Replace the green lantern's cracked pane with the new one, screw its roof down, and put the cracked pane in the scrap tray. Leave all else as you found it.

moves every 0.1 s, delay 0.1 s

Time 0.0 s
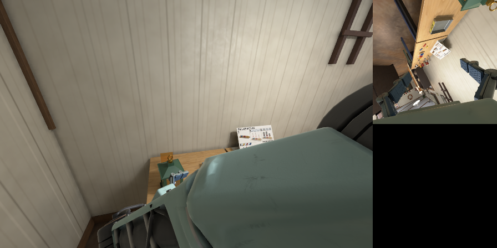C523 R513598333561537570433475570138e530512259

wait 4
Re502500504
hold
hold
Re501500504
hold
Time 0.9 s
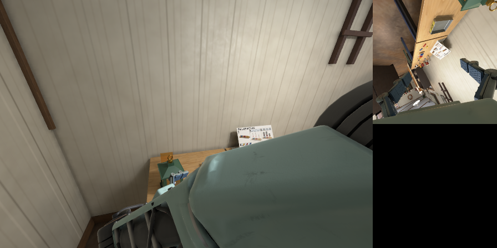C523 R513598333561537570433475570138e531512260

hold
hold
hold
B502500500
B512500500
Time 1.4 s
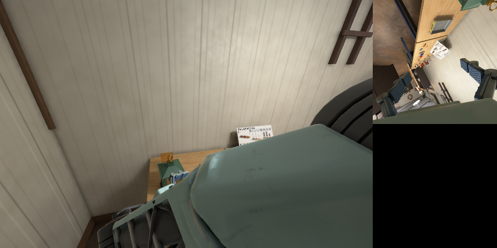C523 R513598333561537570433475570138e531512261

B527500500
B542500500
B549500500
B549500501
B538500501
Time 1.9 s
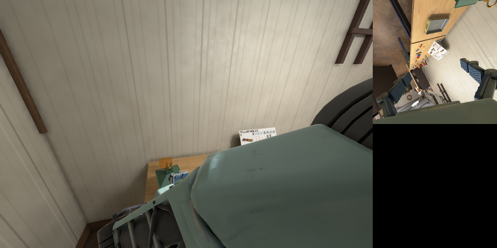C523 R513599333560537570433475570138e531512258

B524500500
hold
hold
hold
hold
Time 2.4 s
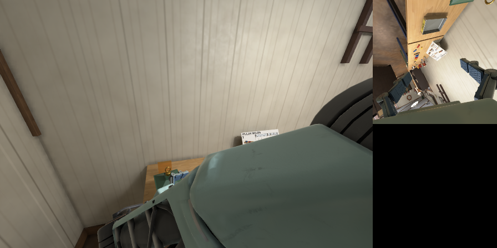C523 R513598333561537570434475571138e531512261

hold
hold
hold
hold
R500498501501502502500
R500495502502505504500
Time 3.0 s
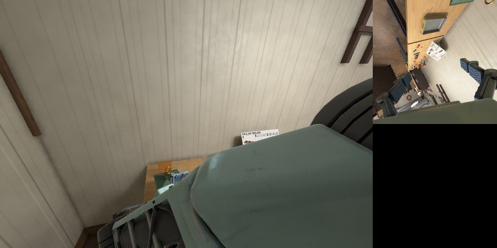C523 R513598333561537570433475570138e531512261

R500492502503509506500
R500489503504511508500
R501486504504514510500
R501483505505517512500
R500481505507519513500
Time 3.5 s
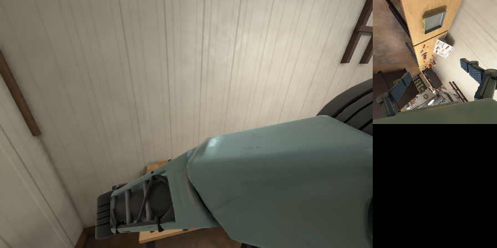C523 R514592334568543559455461580138e531512261

R500479505508521514500
R501476506508523516500
R500474506509524518500
R498473507510526519500
R494474508512527519500
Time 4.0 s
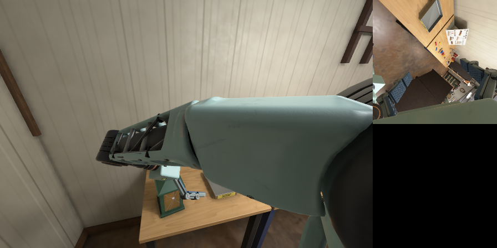C523 R513580337573558536506442582138e529512261

R486479511515527519500e482502504
R476489515518526517500e477503510
R465497522522530519500e468506517
R458507528523531520500e466509522
R460515530520530518500e470511526
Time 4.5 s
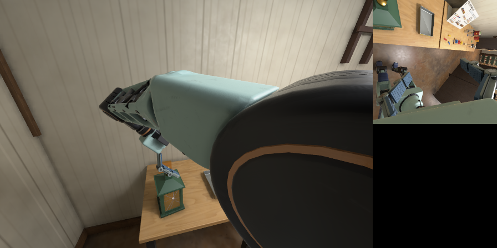C523 R501573346564574521563434542138e518514265

R464519530518529518500e475512529
R466521532516529518500e480513532
R469523532513529518500e486514533
R472524533511529518500e491514535
R475525534510530519500e496515536
